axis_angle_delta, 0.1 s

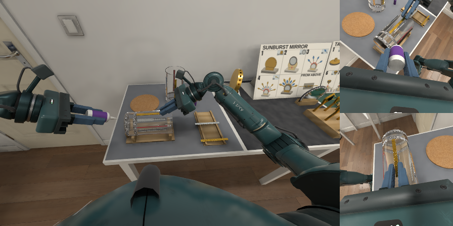R 450 -33 134, 4 82 -57, 100 -4 1, 9. L 383 165 201, 31 -69 -65, -91 -41 0, 31. Base. Head -8 45. Camera 110 -11 464, 70 -10 -71, -14 -99 0

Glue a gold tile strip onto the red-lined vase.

right position: 0.0 0.0 -0.3; gripper: 0.7
left position: 0.0 0.0 0.0; gripper: 2.6
base: 0.0 0.0 0.0
head: 0.1 -0.1
